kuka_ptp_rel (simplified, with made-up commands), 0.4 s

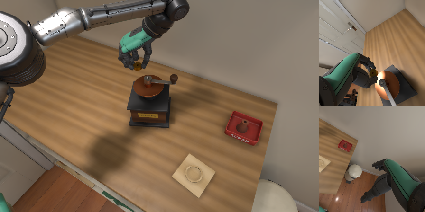R joints 103 57 -57 124 -102 103 -119, 441 -171 1130, 0 0 -100, 100 0 0, 96, tips 15 -12 123, 21 106 124, 4 106 125, -13 107 122, -28 104 102. L joints 132 34 -131 61 99 -116 137, 552 392 1054, -1 1 -100, 59 -81 -1, 19, tips 15 -29 124, 23 -63 125, 5 -63 125, -10 -43 56, -22 -41 51. Torso joints 215. Base. Camera 270 3 1429, 43 46 -78, 70 -71 -3

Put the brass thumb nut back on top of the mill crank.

R: PTP_REL {A1 -0.01, A2 -0.04, A3 -0.02, A4 0.03, A5 -0.02, A6 0.02, A7 0.06}
L: PTP_REL {A1 -0.35, A2 -9.96, A3 -11.77, A4 -10.54, A5 14.37, A6 1.15, A7 2.89}
L: GRIP(4.5)
